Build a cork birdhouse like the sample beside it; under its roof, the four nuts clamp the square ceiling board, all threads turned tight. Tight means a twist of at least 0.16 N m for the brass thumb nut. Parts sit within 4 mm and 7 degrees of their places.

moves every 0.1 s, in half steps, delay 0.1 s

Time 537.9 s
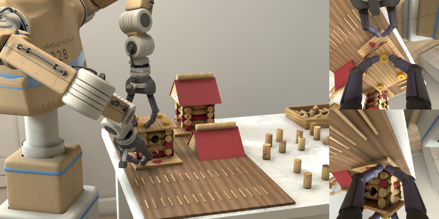C516 R479647636520575563405501530004t500490646i500511646e457569543 L481621649500600500402500521025t500521646i500480646e486507683

L498498500500394498500t500501500i500498500
L498498500500390498500
Ri500501501 L498498500500388500500t500501500
L498498502500390500500i500499500e510514510
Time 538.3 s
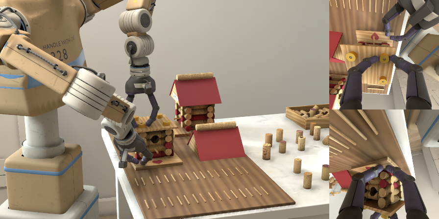C516 R479647636520575563405501530004t500490646i500511646e457569543 L481621648500600500416500445028t500522646i500478646e489511686

L498498502500388500500
Ri500501501 L498498500500392500500
Rt500497501 L498498500500390500500
L498498500500390500500e508512507
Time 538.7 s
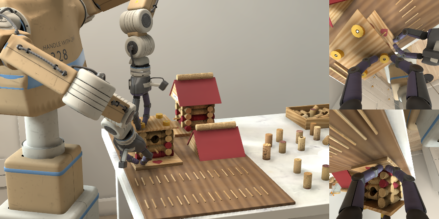C516 R479647636520575563405500530004t500490646i500510647e457569543 L481621649500600500484500401029t500523646i500478647e491514688

L498498500500390500500
L498498500500390500500
L498498502500390500500
L498498502500388500500
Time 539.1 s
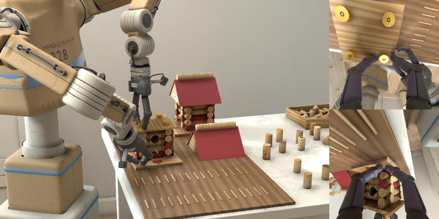C516 R479647636520575563405500530004t500489646i500510647e457569543 L481621648499600500561500421029t500523646i500478647e493517690

L498498502502390500500e504510501
L498498500502388500500
L498498500500390500500
L498498502500392500500
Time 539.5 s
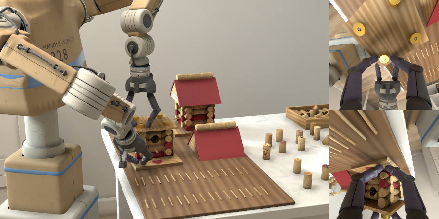C516 R479647636520575563405500530004t500489646i500510647e457569543 L481621649500600500600500490029t500523646i500478647e494520691

L498498502500392500500
L498498500500388500500e505514505
L498498500500390500500
Rt500498502 L498498500500390500500
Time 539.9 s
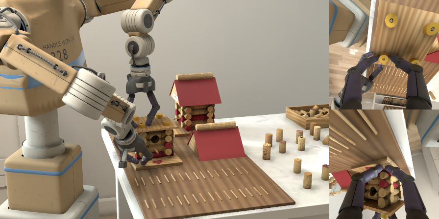C516 R479647636520575563405500530004t500489646i500510647e457569543 L481621649500600500576501566029t500523646i500478647e496524693

L498498502500390500500
L498498500500388500500e502510502
L498498500500388500500
L498498502500390500500
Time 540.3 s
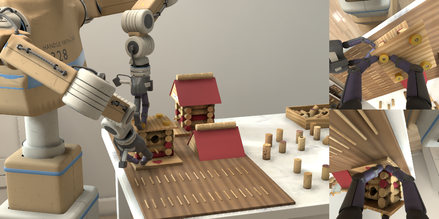C516 R479647636520575563405500530004t500490646i500510647e457569543 L481621648500600500505500600029t500523646i500478647e496526693

Rt500497501 L498498502500388500500
Ri500501500 L498498502500396500500
L498498500500434500500
L498498500500476500500
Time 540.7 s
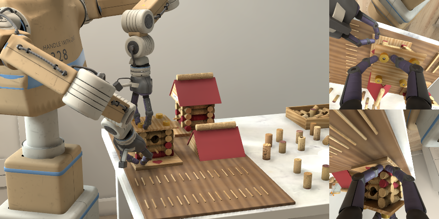C516 R479647636520575563405500530004t500490646i500510647e457569543 L481621649500600500440500580029t500523646i500478647e497530694

hold
hold
Lt500495500i500505500e498488498
hold
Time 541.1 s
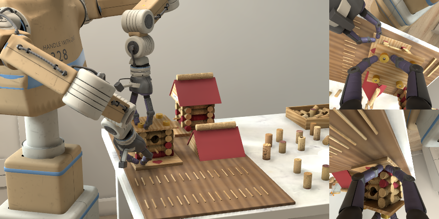C516 R479647636520575563405501530004t500490646i500510647e457569543 L481621649500600500439500579027t500522646i500478647e497529694

L496496499t500495500e498482498
Lt500495500i500505500e497486497
Rt500496501 L498498500500502500500t500498499i500503499
L498498500500510500500t500493497i500510496
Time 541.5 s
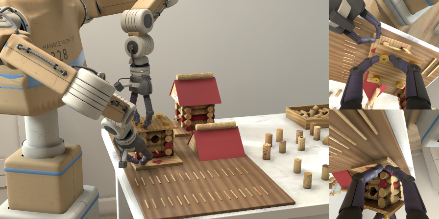C516 R479647636520575563405501530004t500490646i500510647e457569543 L481621649500600500440500580020t500518647i500482647e496526693

L498498500500546500500t500488495i500517493
L498498500500586500500t500487495i500519492e498486500
L498498500500606500500t500487495
Rt500497502 L498498500500608500500
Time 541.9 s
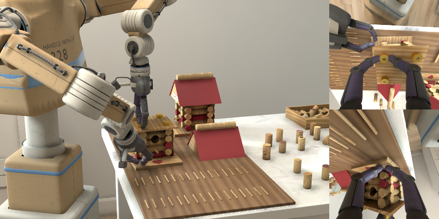C516 R479647636520575563405500530004t500489646i500510646e457569543 L481621648500600500488500599018t500518646i500483646e496524692

L498498500500612500500
L498498502500612500500
L498498502500612500500
Ri500501501 L498498500500612500500
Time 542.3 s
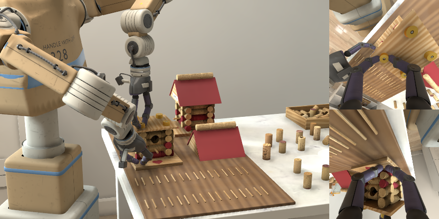C516 R479647636520575563405500530004t500490646i500510646e457569543 L481621648500600500564500577017t500517646i500483646e495522692

L498498500500612500500
L498498502500610500500
L498498502500612500500e492482493
L498498502500614500500
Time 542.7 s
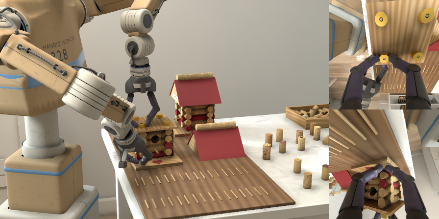C516 R479647636520575563405500530004t500489646i500510647e457569543 L481621648499600500600500506017t500517646i500483646e494520691

L498496500498614500500
L498498500498610500500
Rt500497502 L498498502500610498500e490482490
L498498502500610498500
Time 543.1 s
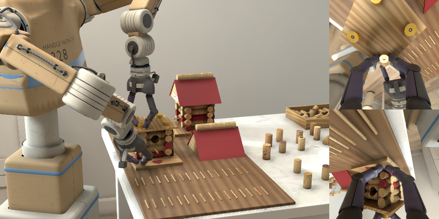C516 R479647636520575563405500530004t500489646i500510647e457569543 L481621649500600500572500431017t500517646i500483646e492516689

L498498500500612500500
L500498500500612500500
Rt500497501 L500498500500610500500e490482490
L498498500500612500500
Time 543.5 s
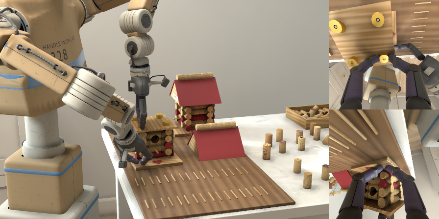C516 R479647636520575563405501530004t500490646i500510647e457569543 L481621649500600501499501400017t500517646i500483646e490513687

L498498500500612500500
L498498500498610500500
L498498500498610500500e488486492
L498498500500610500500
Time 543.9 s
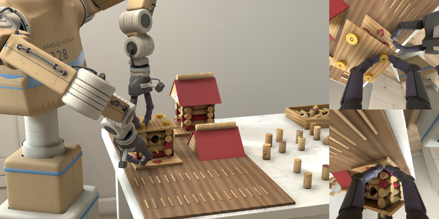C516 R479647636520575563405500530004t500489646i500510647e457569543 L481621648500600500427500432017t500517646i500483646e488510685

Ri500501500 L498498500500612500500
L498498500500612500500
L498498502500610500500
L498498502500602500500
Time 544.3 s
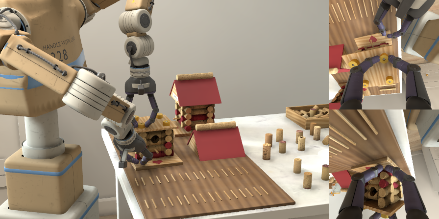C516 R479647636520575563405500530004t500490646i500510646e457569543 L481621648500600500400500509017t500517646i500484646e485507683

L498498502500564500500
hold
L498498500500504500500
hold
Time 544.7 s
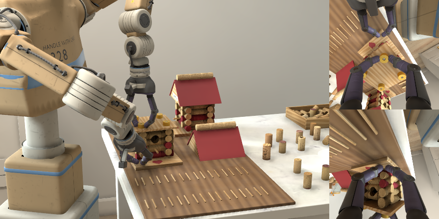C516 R479647636520575563405500530004t500490646i500510646e457569543 L481621648500600500407500536017t500517646i500484646e484506682

Lt500491497i500514495
L498498502t500497499i500505499
L500498502498498500500t500501500i500499500
Ri500501501 L500498502498496500500t500503500i500497500
L498498502500486500500t500503500i500496500
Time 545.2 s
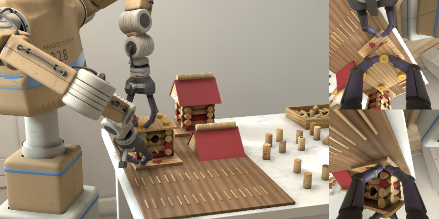C516 R479647636520575563405501530004t500490646i500510646e457569543 L481621648500600500406500535020t500519646i500482646e485506683

L498498502500450500500
L498498500500412500500t500502500i500498500
L498498502500394500500i500499500
L498498500500390500500i500499500
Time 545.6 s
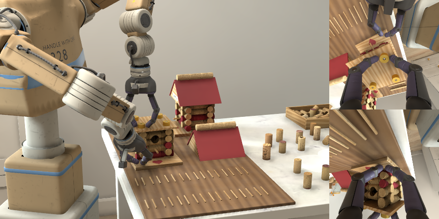C516 R479647636520575563405500530004t500489646i500510647e457569543 L481621648500600500400500492026t500522646i500479646e487509685

L498498502500388500500t500501500i500499500
L498498502502390500500e510512506
L498498500500390500500i500499500
L498498500500390500500
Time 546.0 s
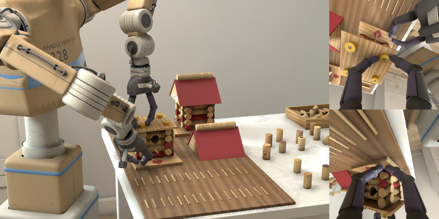C516 R479647636520575563405500530004t500489646i500510647e457569543 L481621649500600500437500422028t500523646i500478646e489512687

L498498502500390500500
L498498502500390500500e507514505
L498498500500390500500
L498498500500390500500
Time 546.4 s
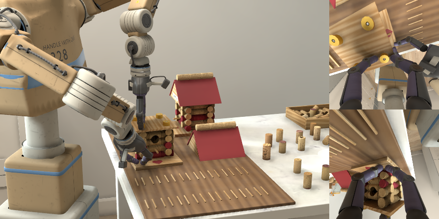C516 R479647636520575563405500530004t500489646i500510647e457569543 L481621649500600500514500401028t500523646i500478646e491515689

L498498500500388500500
L498498502502392500500
L498498500500388500500e508514507
L498498500500388500500
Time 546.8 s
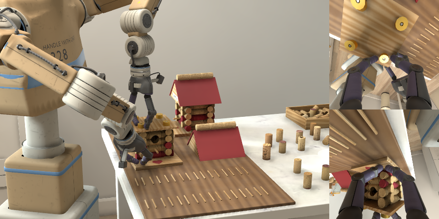C516 R479647636520575563405500530004t500489646i500510647e457569543 L481621649500600500582500443028t500523646i500478646e493518690

L498498502500392500500
L498498502500392500500e505514505
L498498500500392500500
L498498500500388500500
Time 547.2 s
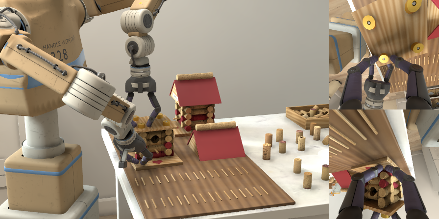C516 R479647636520575563405500530004t500489646i500510647e457569543 L481621649500600500598500519028t500523646i500478646e495521692

L498498500500388500500
L498498502500388500500e505514505
L498500502500392500500
L498498500500390500500
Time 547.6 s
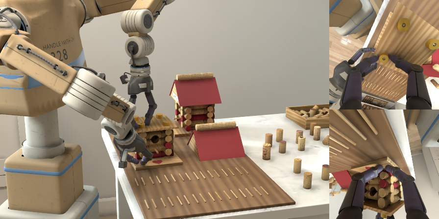C516 R479647636520575563405500530004t500489646i500510647e457569543 L481621649500600500553500585028t500523646i500478646e496525693

L498498500500390500500
L498498502500390500500e503512503
Rt500498502 L498498502500388500500
L498498500500398500500
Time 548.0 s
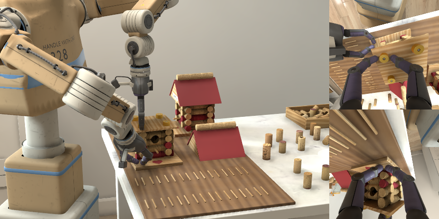C516 R479647636520575563405500530004t500489646i500510647e457569543 L481621649500600500475500597028t500523646i500478646e497528694

L498498500500434500500
Ri500501500 L498498502500474500500
Rt500497501
hold
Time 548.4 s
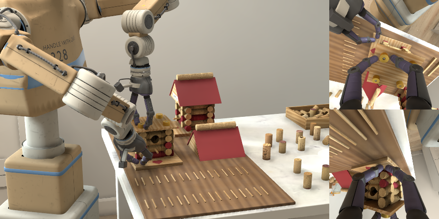C516 R479647636520575563405501530004t500490646i500511647e457569543 L481621649500600500439500579028t500523646i500478646e497530694

L498498500t500495500i500504500
hold
Lt500495500i500504500
Lt500498500i500504500
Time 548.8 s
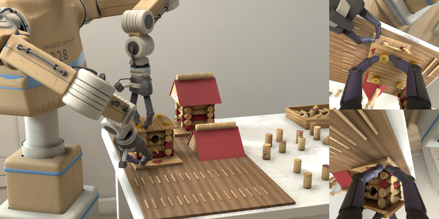C516 R479647636520575563405501530004t500490646i500510647e457569543 L481621649500600500440500580021t500519646i500481646e497529694

Rt500496501 Lt500501500i500504500
L498498500500502500500t500494498i500508498
Lt500482492i500524489
Lt500471485i500537478
L498498500500508500500t500479490i500529485
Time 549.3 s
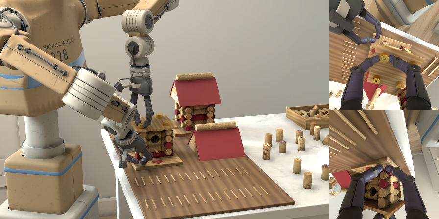C516 R479647636520575563405500530004t500489646i500510646e457569543 L481621649500600500440500580016t500516645i500484646e497530694

L498498500498540500500t500485494i500521491
Rt500497502i500501501 L498496500498566498500e495486497
L498496500500552498500
Lt500484494i500523490
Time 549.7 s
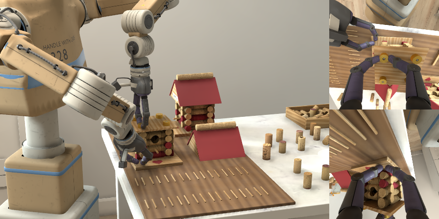C516 R479647636520575563405500530004t500489646i500510647e457569543 L481621649500600500470501595016t500517645i500484646e497527693

Lt500483493i500523489
L498498500500500500500i500524489
Lt500482492i500525488
L498498500500506500500t500481492i500526487
L498498500500540500500t500479490i500529485
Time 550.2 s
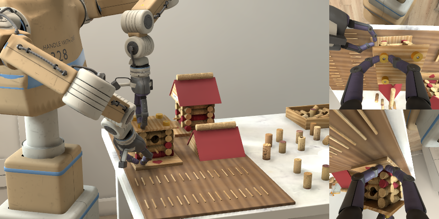C516 R479647636520575563405500530004t500489646i500510647e457569543 L481621649500600500473500596016t500516645i500484646e497527693

L498498500500570500500i500530485
L498498500500554500500t500478490i500530484
L498498500500522500500i500531483
Lt500478489i500532483
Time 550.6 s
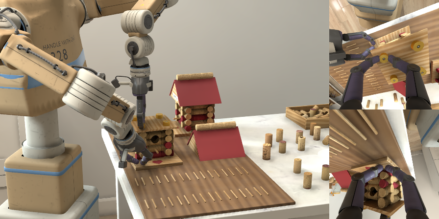C516 R479647636520575563405500530004t500490646i500510647e457569543 L481621649500600500507500600016t500516645i500484646e496527693

Lt500477489i500533482
L498498500500506500500t500476488i500534481
L498496500500540500500
L498496500500568500500t500475487i500535479
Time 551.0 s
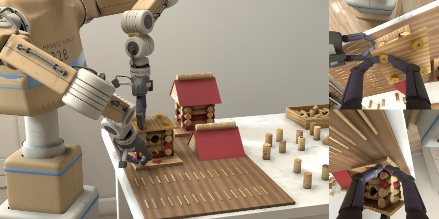C516 R479647636520575563405500530004t500490646i500510647e457569543 L481621649500600500519500598015t500516645i500484646e496526693

L498498500498552500500i500536479
L498498502500522500500t500474486i500537478
L497496503500504500500
Lt500473486i500538477
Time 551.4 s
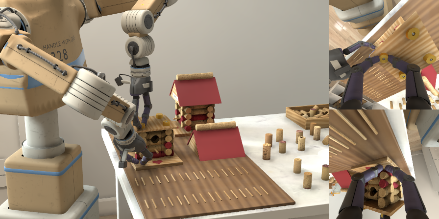C516 R479647636520575563405500530004t500490646i500510647e457569543 L481621649500600500542500591015t500516645i500484646e496526693

Li500539476
L498496500500506500500t500471484i500541473
L498496500500540500500e498490498
Ri500501500 L498496500500570500500
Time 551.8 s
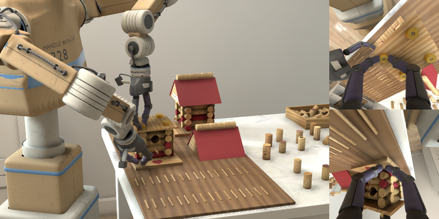C516 R479647636520575563405500530004t500490646i500510647e457569543 L481621649500600500553500585015t500516645i500484646e496525693

L498496500500552500500
L498496502500522500500
hold
hold
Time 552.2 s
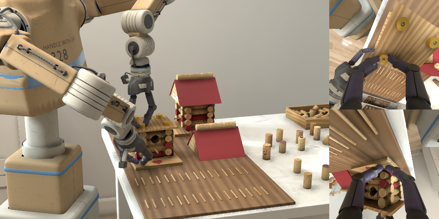C516 R479647636520575563405500530004t500490646i500510646e457569543 L481621649499600500571500570015t500515645i500484646e496524692

L496496501500538498500
L496496501500572500500e495486495
L498496502500556500500
L498496502500522500500
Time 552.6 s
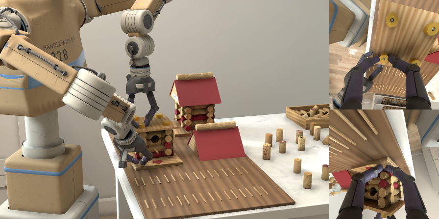C516 R479647636520575563405501530004t500490646i500510646e457569543 L481621648500600500591500543015t500515645i500484646e495522692

Ri500500501
hold
L498496502500506500500
L498496502500540500500
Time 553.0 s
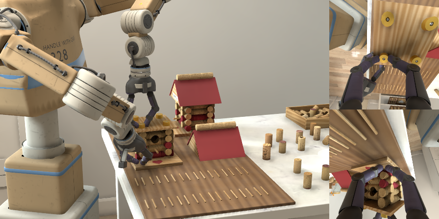C516 R479647636520575563405500530004t500489646i500510647e457569543 L481621648500600500592500539015t500515645i500484646e495522692

L498496502500570500500
L497496503500554500500
Ri500501500 L497496503500520500500
hold
